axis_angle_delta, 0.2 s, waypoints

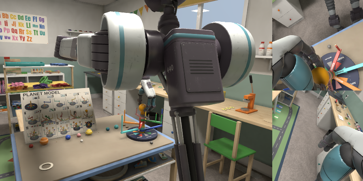R 884 -410 353, 1 0 -100, 100 0 1, 119, tips 21 -14 152, 30 130 154, 6 130 155. L 555 -80 203, 36 10 -93, 82 43 37, 42, tips 21 -24 153, 34 -86 154, 8 -88 154. Camera -546 316 536, 94 -29 -20, -29 -96 3

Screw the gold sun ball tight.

right position: 0.1 0.0 -0.2; rotation: -0.13 0.94 -0.31 0.4; thumb: 0.0 0.0 0.0; index: 0.0 0.0 0.0; middle: 0.0 0.0 0.0
left position: 0.2 0.1 -0.2; rotation: 0.02 0.01 -1.00 28.0; gripper: 2.7; thumb: -0.2 -1.5 -0.3; index: -0.1 0.9 -0.2; middle: 0.0 0.8 -0.2
